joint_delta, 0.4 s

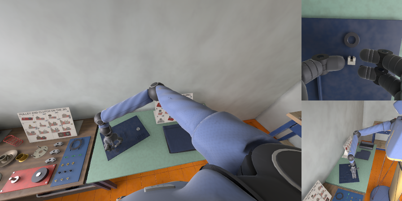R joints 72 1 -111 86 -70 -12 72, 581 171 814, -8 -3 -100, -24 97 -1, 21, tips 0 -23 159, 15 21 161, -15 21 160. Torso joints 915. Base. Camera 137 -26 1735, 69 -21 -69, -29 -96 0

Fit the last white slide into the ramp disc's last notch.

R489498495487510493491501t500500500i500500500m500500500 B500500500
